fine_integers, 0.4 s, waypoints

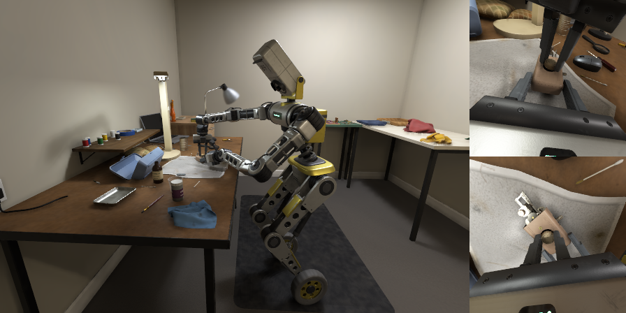R 480 -254 55, 1 1 -100, -100 -2 -1, 24. L 462 -218 32, 43 -84 -34, -89 -46 0, 60. Base. Camera 550 1095 424, -19 -94 -28, -98 20 0
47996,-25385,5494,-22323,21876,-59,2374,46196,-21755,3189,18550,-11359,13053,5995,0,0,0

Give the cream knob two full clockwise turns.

47999,-25374,5493,-17215,26018,64,3374,46199,-21782,3164,18563,-11302,13051,4495,1,2,-3
